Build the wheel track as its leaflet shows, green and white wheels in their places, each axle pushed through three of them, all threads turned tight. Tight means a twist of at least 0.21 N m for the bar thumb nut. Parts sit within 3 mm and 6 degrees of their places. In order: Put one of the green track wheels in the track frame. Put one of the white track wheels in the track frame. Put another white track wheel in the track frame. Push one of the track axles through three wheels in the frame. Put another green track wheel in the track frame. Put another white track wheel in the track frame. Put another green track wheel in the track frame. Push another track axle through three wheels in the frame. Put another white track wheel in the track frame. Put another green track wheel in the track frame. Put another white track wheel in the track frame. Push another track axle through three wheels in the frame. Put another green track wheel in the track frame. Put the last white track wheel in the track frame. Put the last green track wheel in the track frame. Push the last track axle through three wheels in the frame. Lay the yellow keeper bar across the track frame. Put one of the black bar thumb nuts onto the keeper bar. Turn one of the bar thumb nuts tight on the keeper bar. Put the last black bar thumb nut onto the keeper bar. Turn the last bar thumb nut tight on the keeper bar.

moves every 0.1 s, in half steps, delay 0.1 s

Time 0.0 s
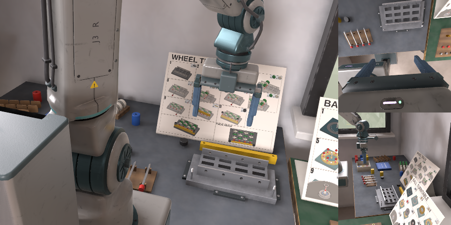C530 R537591402500600500597500476110e479492350

hold
R500494500
R500480500e500482500
R500464500e500464500
R500452500e499454498
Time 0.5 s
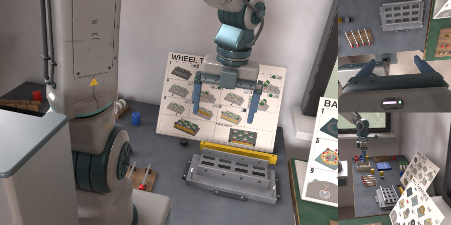C530 R537588402500600500597500476110e479491350

R500448500e499456494
R500452500e501458497
R500458500e500458500
R500470500e502458508
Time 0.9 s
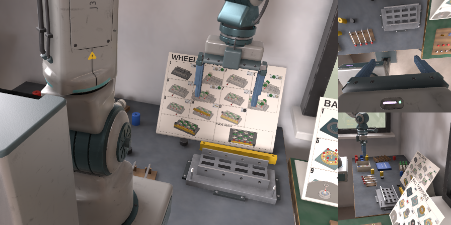C530 R537578402500600500597500476110e478482349

R500486500e501472509
hold
hold
R500498500
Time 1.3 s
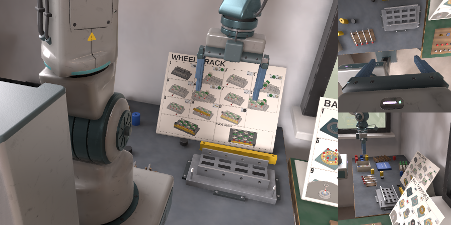C530 R537575402499600500597500476110e479476351

hold
B499500500
B492500500
B478500500
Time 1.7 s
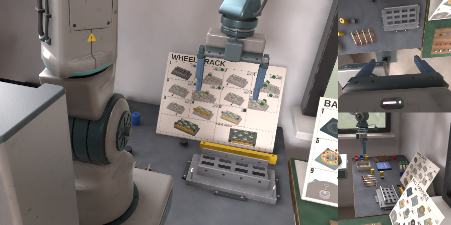C530 R537575402500600500597500476110e479476350

B463500500
B451500500
B443500501
B441500501
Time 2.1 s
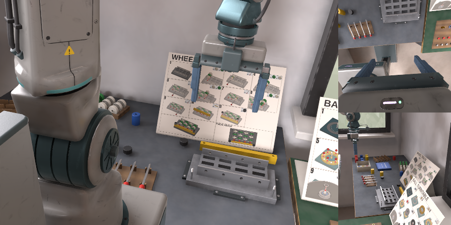C530 R533575385500600500597500476110e475476337

B444500501
B451500500
B463500500
B478500500
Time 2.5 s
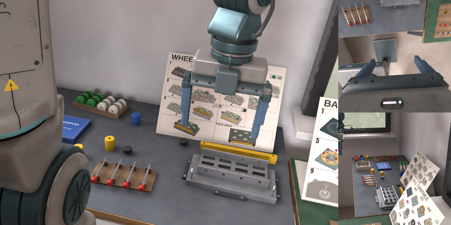C530 R527575363500600500597500476110e470476314

B492500501
B499500507
B501500516
B501500527
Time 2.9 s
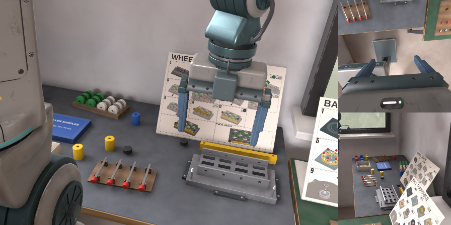C530 R526575361500600500597500477110e468476309

B500500536
B500500545
R498500501 B500500553
B500500560
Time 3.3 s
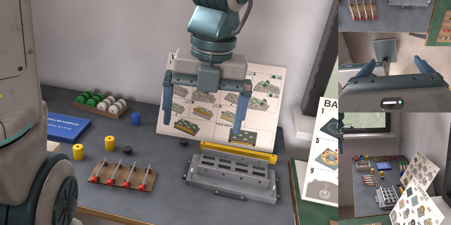C530 R519575368500600500599500488110e467476310

B500500566
B500500572
B500500577
B500500581
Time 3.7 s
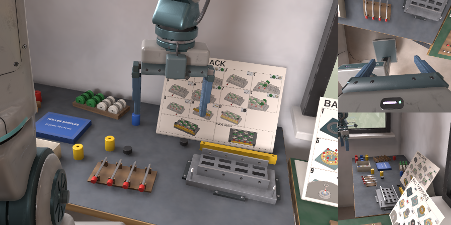C530 R505575378500600500600500508110e466476311

B500500583
B500500584
B500500585
B500500584
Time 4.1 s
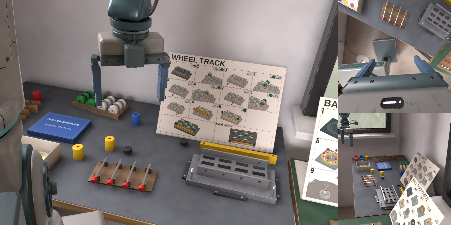C530 R485575387500600500595500532110e464476312

B500500582
B500500578
B500500574
B500500569
